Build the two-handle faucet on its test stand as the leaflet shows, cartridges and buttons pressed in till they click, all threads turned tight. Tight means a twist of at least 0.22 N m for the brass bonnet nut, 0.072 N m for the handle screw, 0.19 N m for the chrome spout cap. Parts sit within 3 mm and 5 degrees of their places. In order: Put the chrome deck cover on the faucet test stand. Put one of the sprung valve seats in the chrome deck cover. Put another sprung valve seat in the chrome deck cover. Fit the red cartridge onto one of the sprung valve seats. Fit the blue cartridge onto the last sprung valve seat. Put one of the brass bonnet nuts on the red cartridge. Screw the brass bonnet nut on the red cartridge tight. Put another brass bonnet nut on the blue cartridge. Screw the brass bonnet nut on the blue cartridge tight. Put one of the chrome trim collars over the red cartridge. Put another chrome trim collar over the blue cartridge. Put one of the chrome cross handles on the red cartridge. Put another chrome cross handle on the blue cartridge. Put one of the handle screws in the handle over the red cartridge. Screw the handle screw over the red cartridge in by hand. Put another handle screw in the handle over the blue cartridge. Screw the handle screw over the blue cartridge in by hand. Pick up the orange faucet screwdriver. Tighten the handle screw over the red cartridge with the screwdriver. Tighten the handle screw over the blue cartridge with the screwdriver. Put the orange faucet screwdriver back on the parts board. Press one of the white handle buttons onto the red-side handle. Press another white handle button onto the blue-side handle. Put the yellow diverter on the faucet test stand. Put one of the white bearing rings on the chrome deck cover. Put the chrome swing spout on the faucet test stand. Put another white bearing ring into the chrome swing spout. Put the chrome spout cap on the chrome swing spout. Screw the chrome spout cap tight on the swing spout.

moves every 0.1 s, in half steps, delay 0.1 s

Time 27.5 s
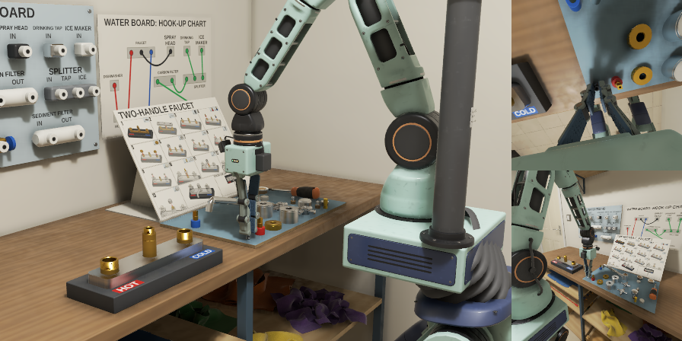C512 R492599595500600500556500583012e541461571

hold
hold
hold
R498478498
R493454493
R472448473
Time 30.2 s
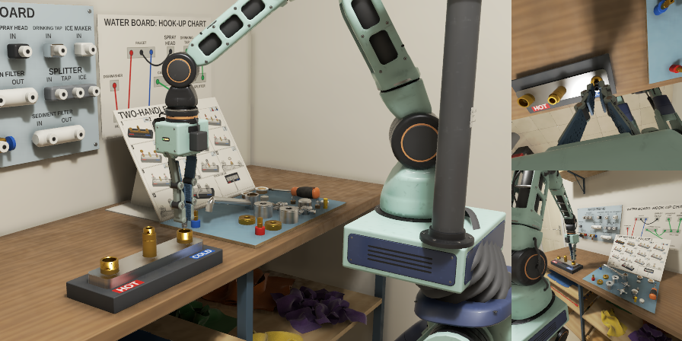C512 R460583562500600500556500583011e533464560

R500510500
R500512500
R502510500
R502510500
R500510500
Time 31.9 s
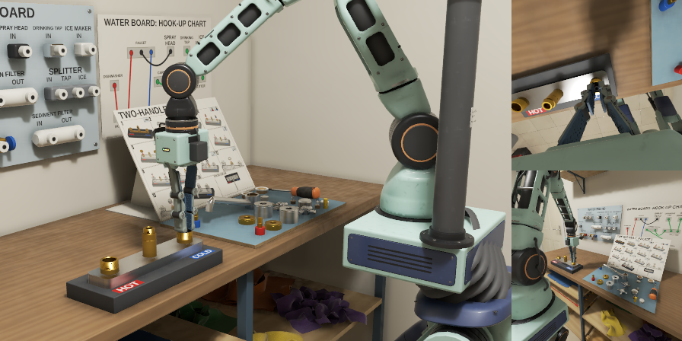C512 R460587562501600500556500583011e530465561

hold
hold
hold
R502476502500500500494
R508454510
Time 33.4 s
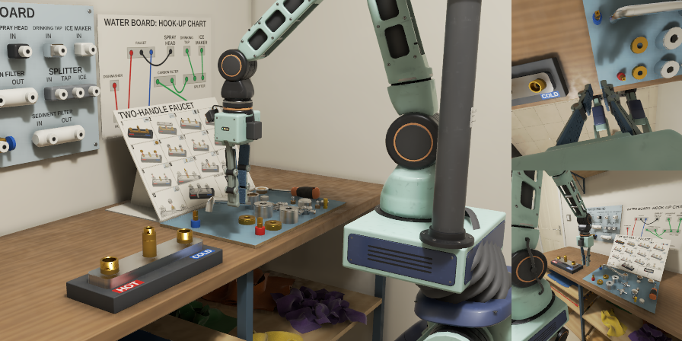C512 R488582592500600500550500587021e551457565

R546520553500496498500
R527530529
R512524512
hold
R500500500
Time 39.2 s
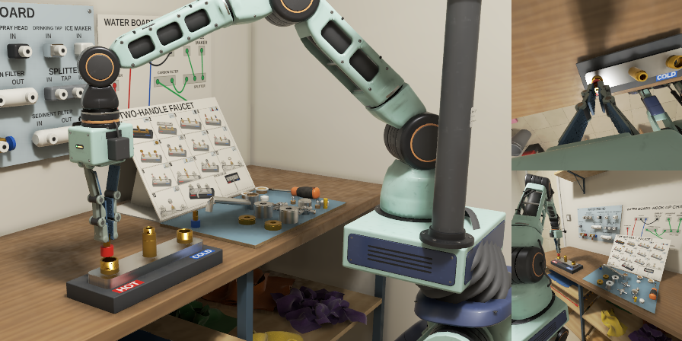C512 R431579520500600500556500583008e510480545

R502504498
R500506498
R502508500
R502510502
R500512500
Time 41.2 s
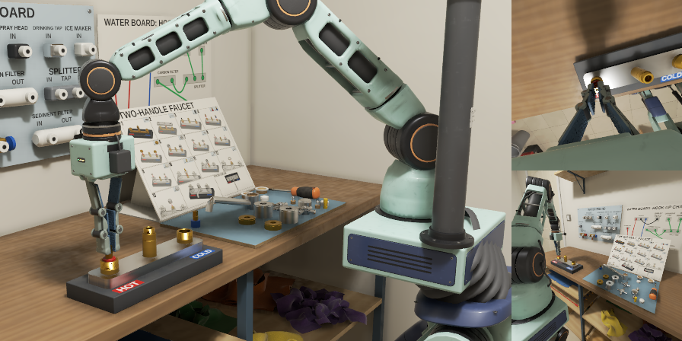C512 R432584519501600500556500583008e509482544

hold
hold
R500498500
R500494500
R500492500
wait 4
R502498500
hold
hold
hold
R500500500
hold
hold
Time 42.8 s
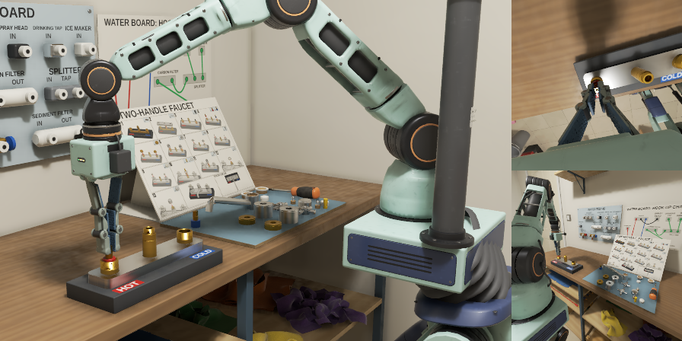C512 R432584519501600500556500583008e509482544

hold
R500500500500500500513
hold
hold
hold
hold
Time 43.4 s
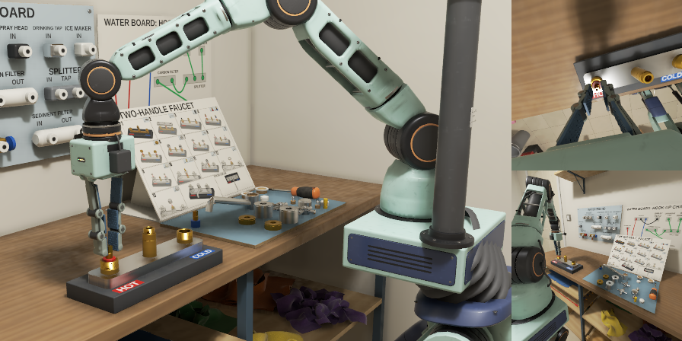C512 R432584519501600500556500583021e509482544

hold
R502470500
R501442506500502500500
R507442528500512500500
R515460551500522500500
R522482573500528500500
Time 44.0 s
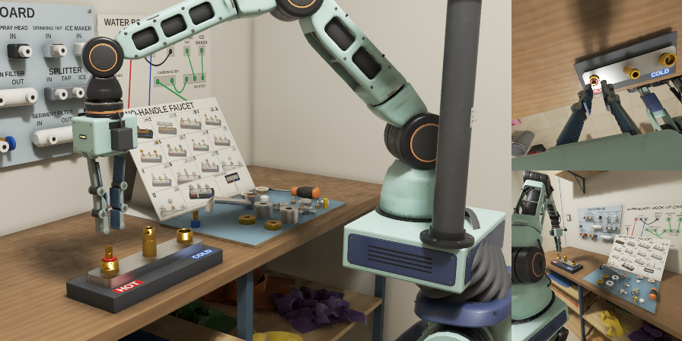C512 R433574523500600500561500580021e512478546

R524498585500534500500
R524508592500536498500
R526508592500536498500
R526508592500536500500
R526508592502536500500
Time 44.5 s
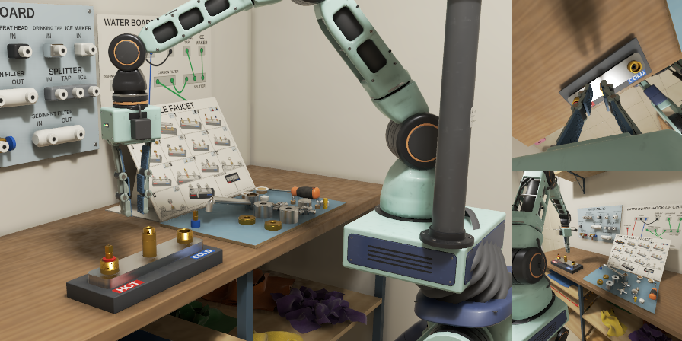C512 R440574547500600499583500556021e520471553

R525506590502536500500
R527508588500536498500
R527508590500536500500
R525508590502536500500
R526506592502536498500
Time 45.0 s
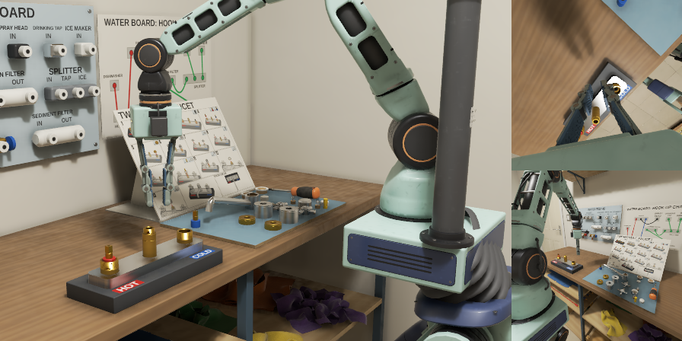C512 R447576572500600499597501525021e525468560

R525508590500536498500
R526510592500536500500
R525508590502536500500
R526506592502536500500
R527508590500536500500
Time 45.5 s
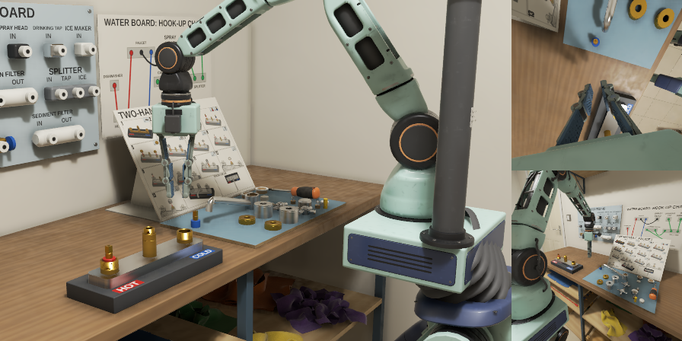C512 R454578596500600500600500491021e526468567

R525510588500536500500
R523516579502534500500
R516530558502524498500
R509538532500512500500
R504526513
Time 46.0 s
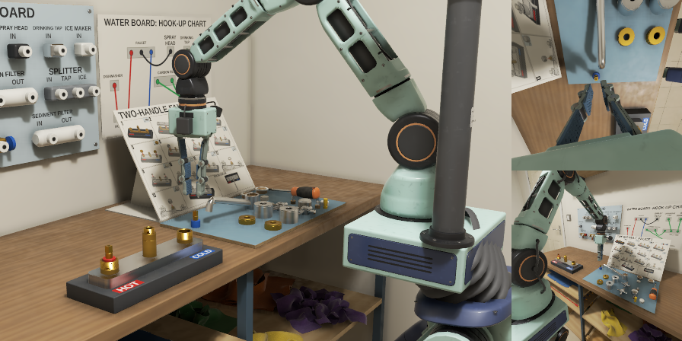C512 R460584616500600500593500463021e524471574

R501508504502500500500
hold
hold
R502520498
R504540499500502500500
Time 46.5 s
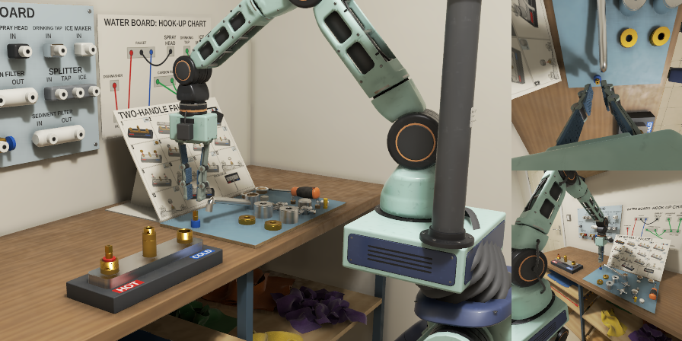C512 R460586617500600500593500462021e523472575

R502548498
R500540500
R500522498
R500506500
hold
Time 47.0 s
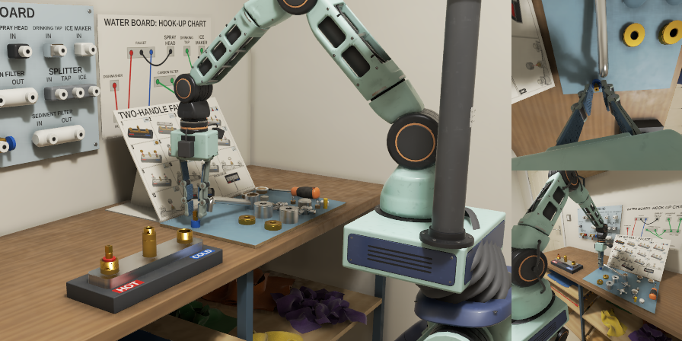C512 R461596617500600500592500462021e519475576

R500500500500500500479
hold
hold
hold
hold
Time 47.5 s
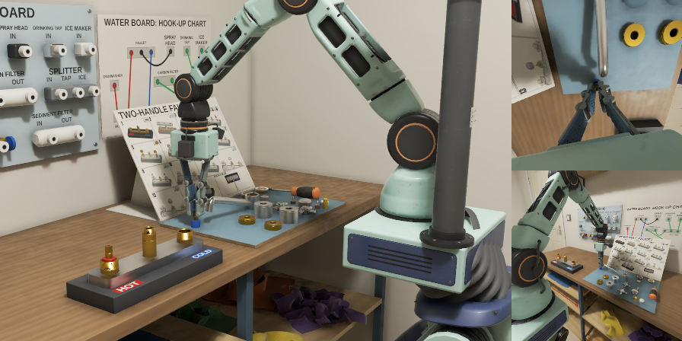C512 R461596617500600500592500462009e519475576

hold
hold
hold
R500478500
R499454496
R499438482500494500500
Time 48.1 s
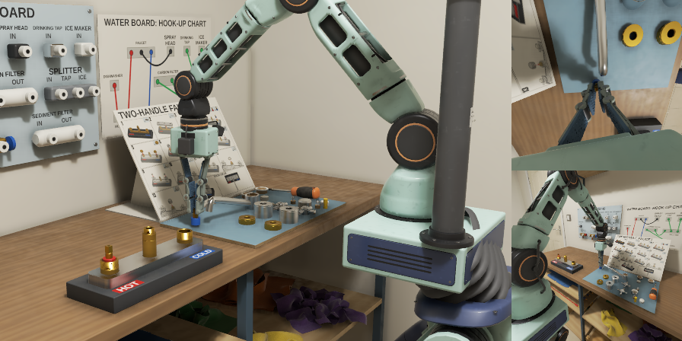C512 R461592617500600500592500462008e520474576

R498436467500482498500
R497448449500462498500
R496466432498444500500
R495482422498436500500
R495488414500436500500
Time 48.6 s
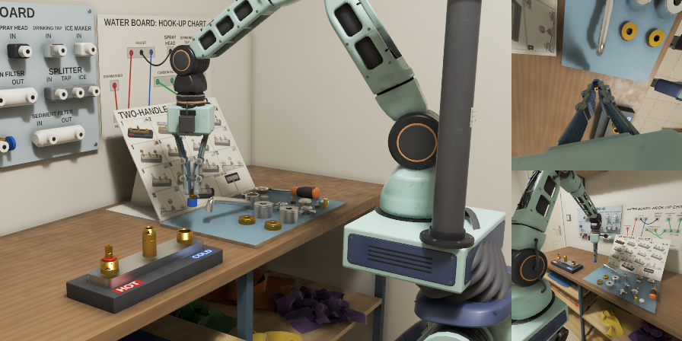C512 R460579604500600500600500494008e528467570

R496490410500436498500
R495488412498436500500
R493490411498436500500
R495490414498436500500
R495490412498434500500
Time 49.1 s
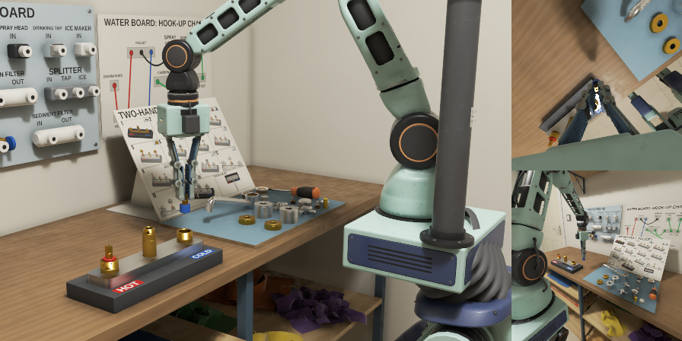C512 R458577579500600500585500553008e533464564

R496492418498440500500
R497508438498456500500
R498522463498474500500
R499518484498488500500
hold
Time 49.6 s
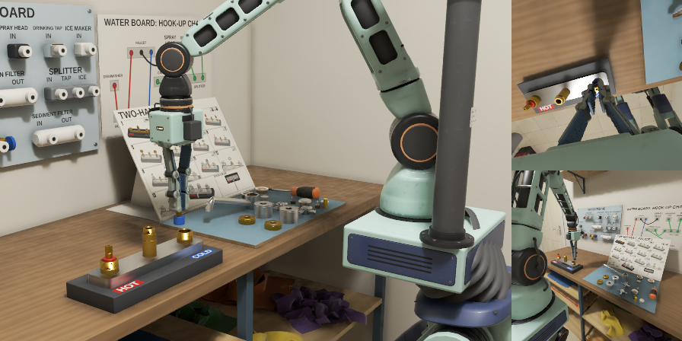C512 R458578563500600500556500583008e533464561

hold
hold
R504500501
R506502499502500500500
R509500495
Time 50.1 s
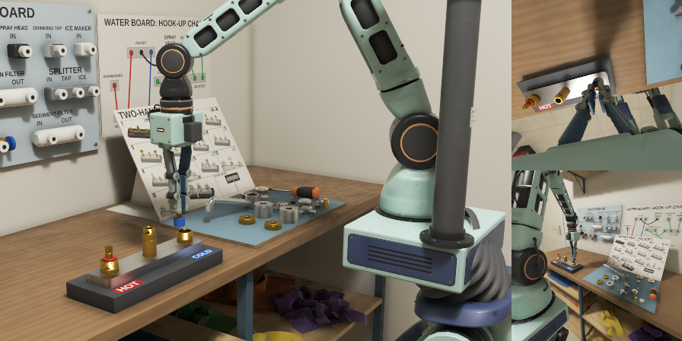C512 R458578563500600500556500583008e533464561

R509500495
R509500495
R507502497
R507502497
R504502499
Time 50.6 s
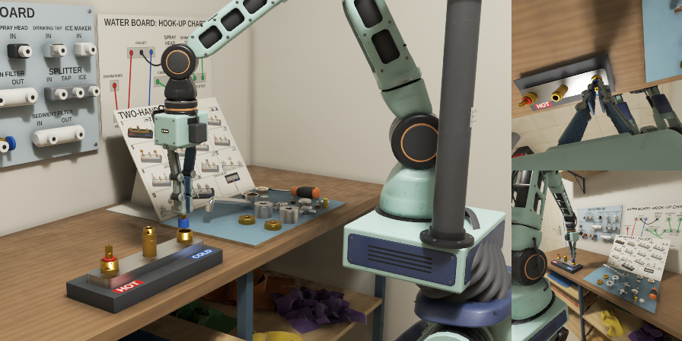C512 R460579562500600500556500583008e535463560

R502504498
R500508500
R500510500
R500512500
R500512500
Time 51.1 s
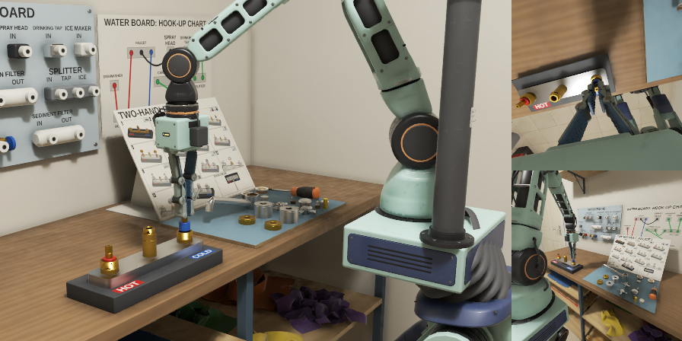C512 R461580562500600500556500583008e534463560

R500512500
R500510500
R500510500
R502510500
R502510500
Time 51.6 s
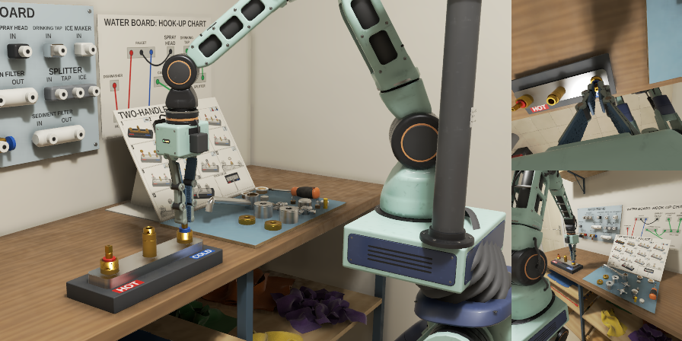C512 R461584561500600500556500583008e533464561

R500512502
R500516502
R500522502
R502526502
R498502500
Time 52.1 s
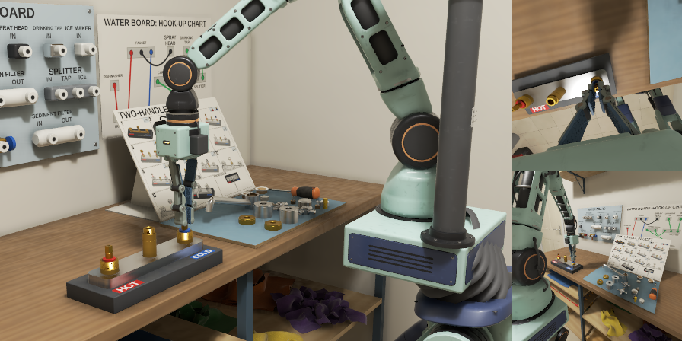C512 R460584561500600500556500583008e532464561

R500500502
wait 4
R502498502
R502496502
R502494502
hold
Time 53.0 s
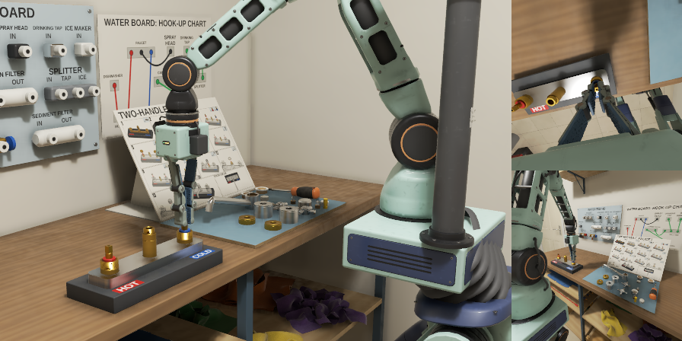C512 R460584561500600500556500583008e532464561

hold
hold
hold
R500500500
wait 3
R502500500500500500513
hold
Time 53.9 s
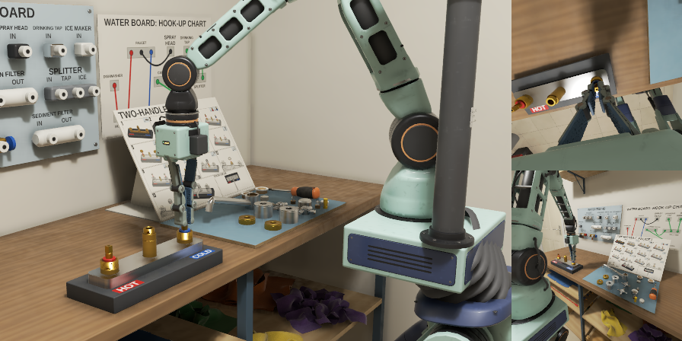C512 R460584561500600500556500583009e532464561

hold
hold
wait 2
R500470502500500500531
R505446509500498500500
R527454531500488500500
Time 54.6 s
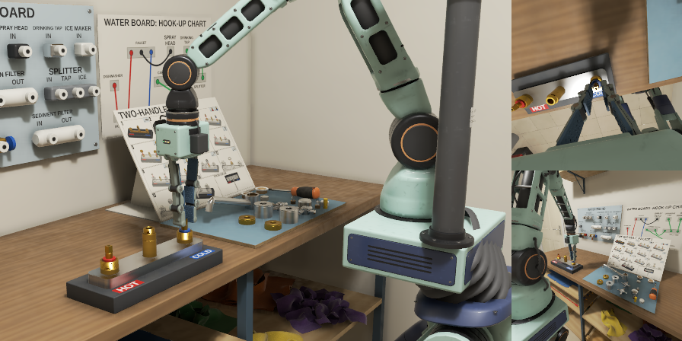C512 R460582562500600500556500583022e534463560

R547480557500478498500
R560502572500472498500
R565514579500468500500
R567520581500468500500
R567522581500468498500
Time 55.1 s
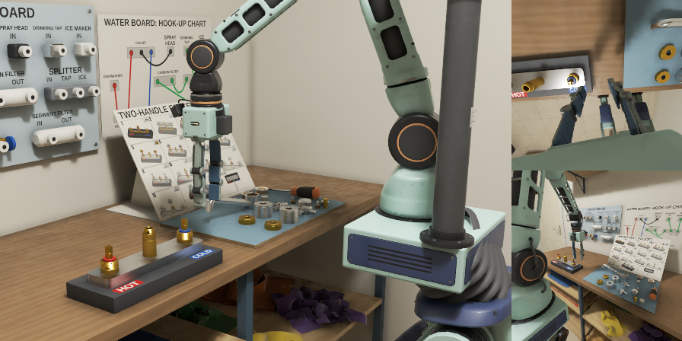C512 R473577576500600500538500593052e545459563

R565522579500470498500
R567522581500468500500
R569522581500468500500
R567520579502468498500
R565520579502468498500
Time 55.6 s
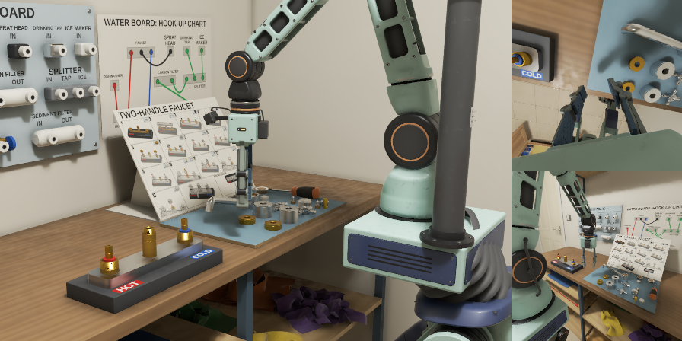C512 R492583599499600499509501600052e552457568

R563524578502470500500
R549532557500478498500
R529536533500486498500
R511526516
R503510505
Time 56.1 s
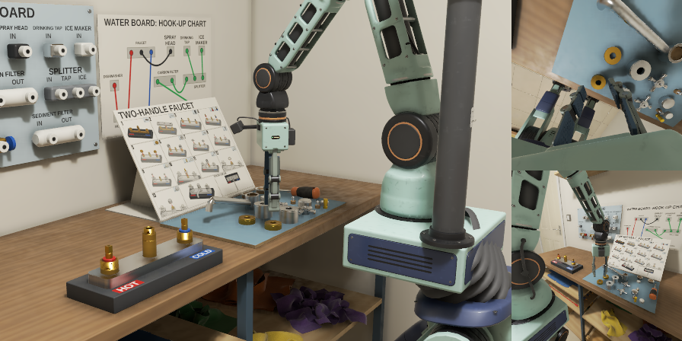C512 R506591615500600500486500599052e552459575

R500500500502500500500
hold
R500502500
R500520498
R501538496
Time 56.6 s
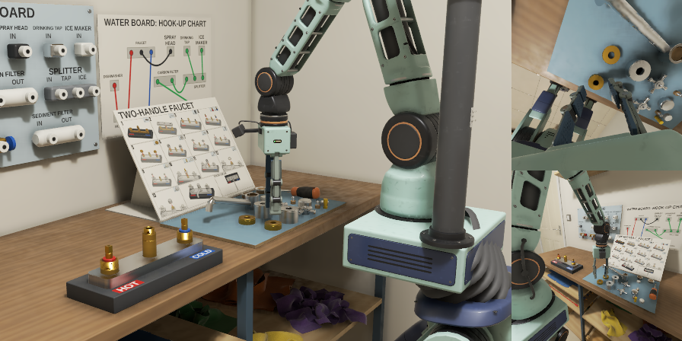C512 R506592616500600500485500599052e551459576

R500544498
R500538500
R500522500
hold
R500500498
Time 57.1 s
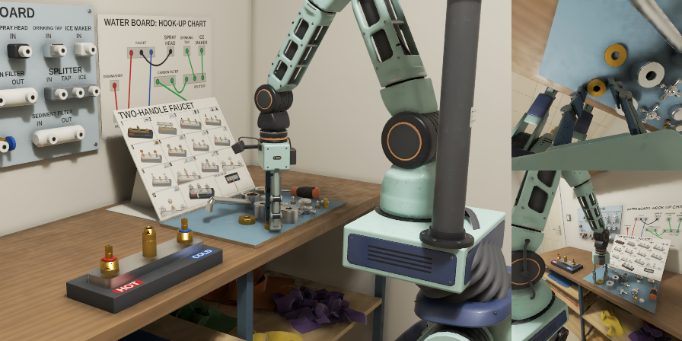C512 R506602616500600500485500599052e546462581

R500500500500500500460
R500500500500500500460
R500500500500500500460
R500500500500500500460
R500500500500500500490
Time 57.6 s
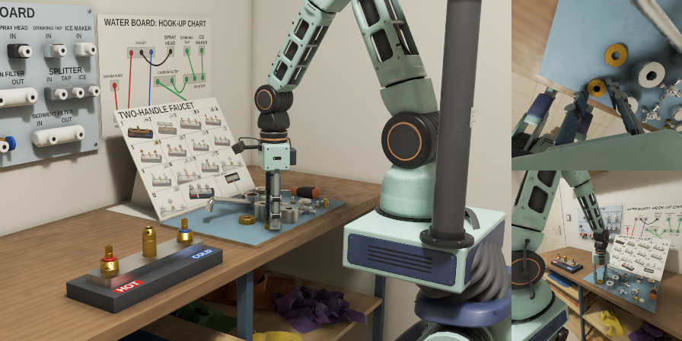C512 R506602616500600500485500599040e546462581

R500500500500500500490
R500500500500500500490
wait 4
R500474500
R498444498
R492418488
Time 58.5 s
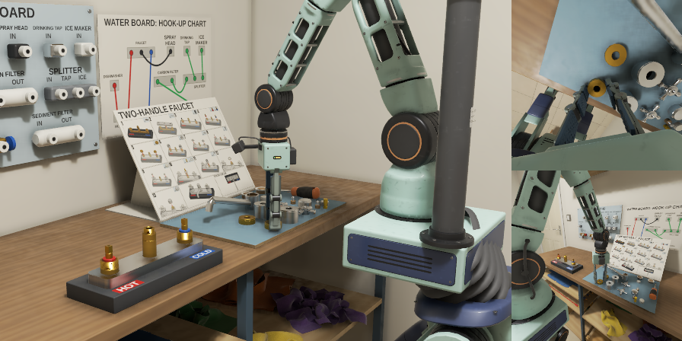C512 R506600616500600500485500599040e547461579

R482414476500494500500
R468428460500470498500
R457452442500442498500
R445474429498430500500
R439486418498430500500
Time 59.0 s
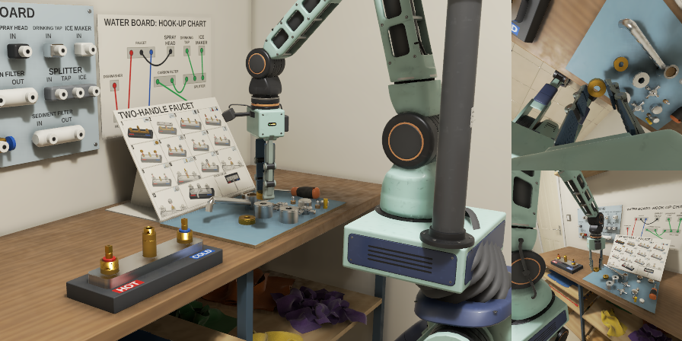C512 R500581607500600501463499593040e557456568

R436492414498430500500
R436494414498428500500
R436492414498428502500
R436492412498430502500
R436492412498430502500
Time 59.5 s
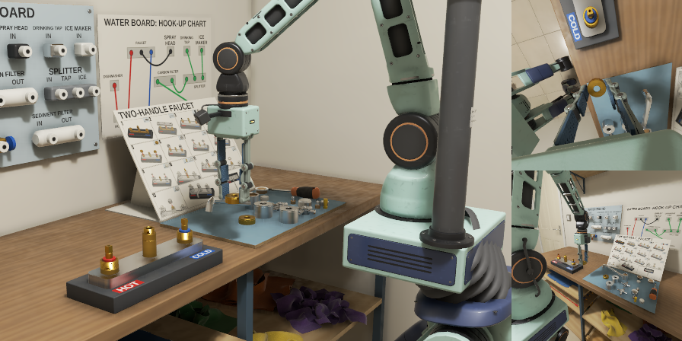C512 R483578584501600501413500550040e552457566

R436492414498430502500
R436492414498430502500
R434492411500428500500
R436494414500430500500
R436494414498430502500
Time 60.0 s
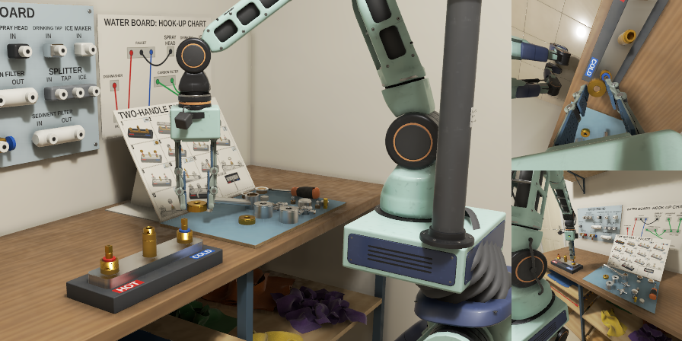C512 R465575560501600501401501484040e540461566

R436492414498430502500
R436492414498430502500
R436494412498430502500
R438494414500430502500
R438494414500432502500
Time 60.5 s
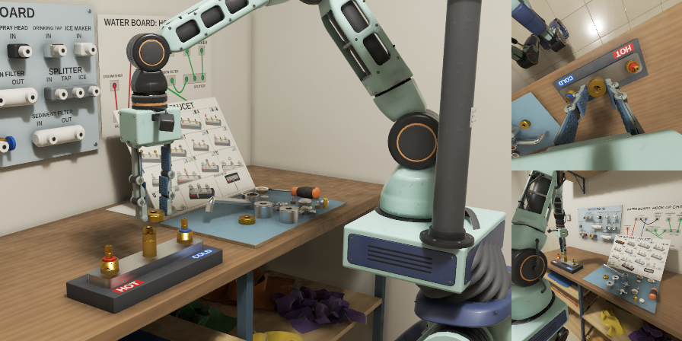C512 R447573536501600500433501426040e522470565

R443500421498436502500
R459520444498454502500
R477536470500476502500
R492528488500492502500
R498510498
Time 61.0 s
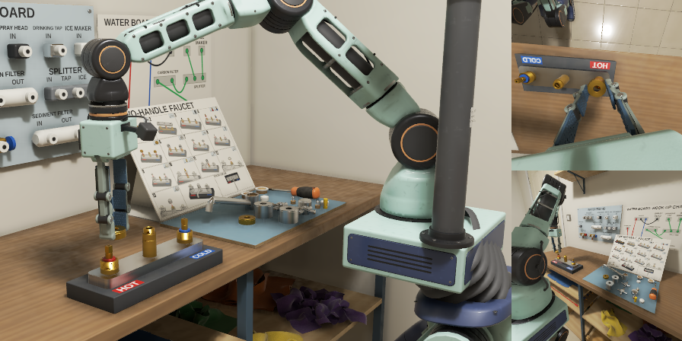C512 R435577519501600501476501403040e508482560

hold
hold
hold
R496500501
R493500503
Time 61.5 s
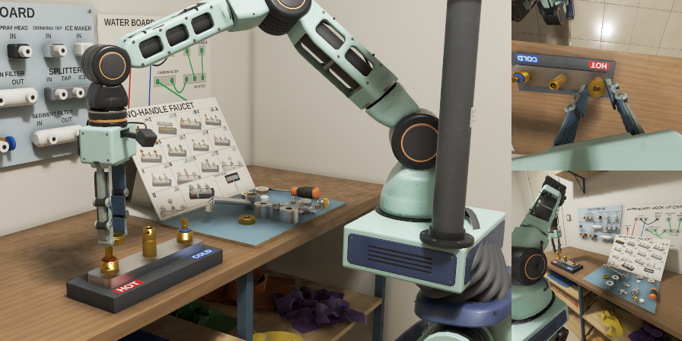C512 R434578518500600500476500403040e507483560

R493500503
R493500503
hold
R496502501
hold
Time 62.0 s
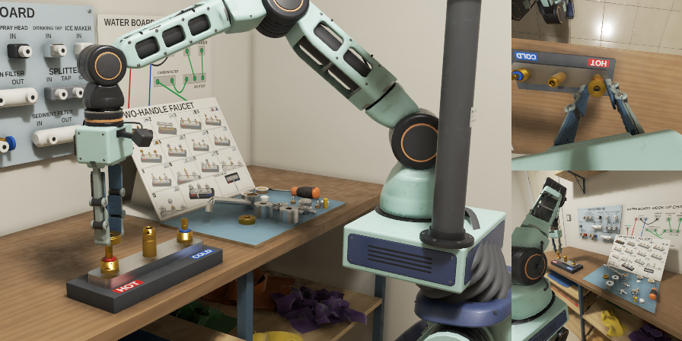C512 R433578519500600500476500403040e506484560

R498504500
R500508500
R500510500
R500510500
R500508500
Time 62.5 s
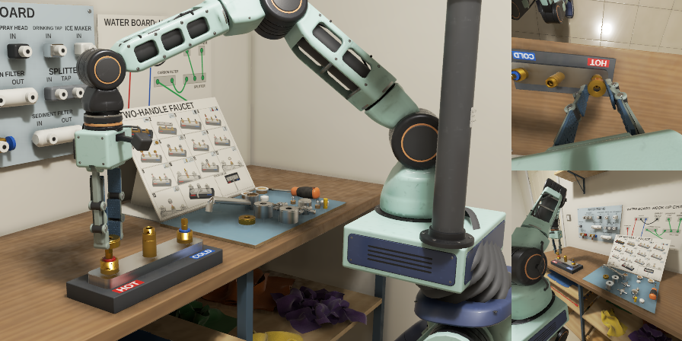C512 R432580519500600500476500403040e506485560

R500508500
R500510500
R500510500
R500510500
R500510500
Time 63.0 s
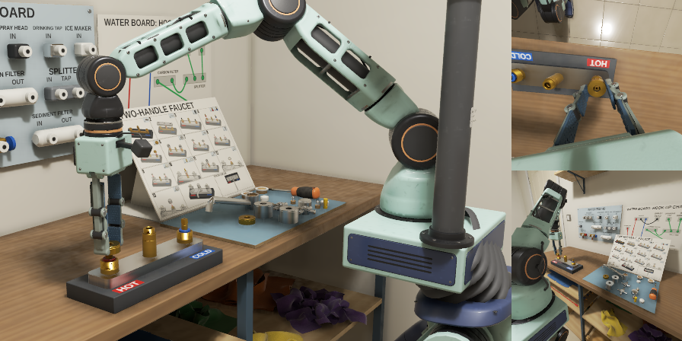C512 R432583519500600500476500403040e505485560

R500510500
R500510500
R502510500
R500510500
R500510500
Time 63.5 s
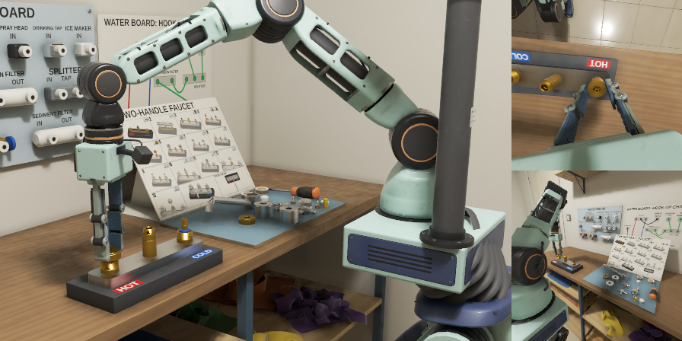C512 R432586519500600500476500403040e504486560

R500510500
R500508500
R500508500
R500500500
hold
hold
